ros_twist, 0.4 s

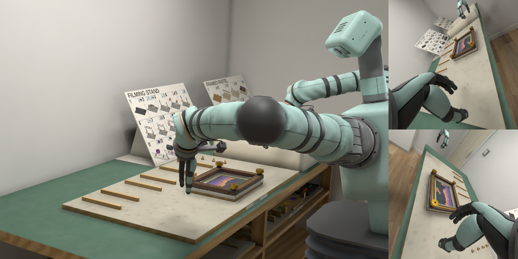R 455 -289 132, 0 0 -100, 64 77 0, 44, tips 13 11 105, 20 68 105, 5 68 105. L 454 289 133, 0 0 -100, -64 76 0, 44, tips 13 -11 104, 20 -67 105, 6 -67 106. Base. Camera -227 1447 560, 49 -85 -20, -86 -50 4

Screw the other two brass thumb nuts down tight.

finished: true
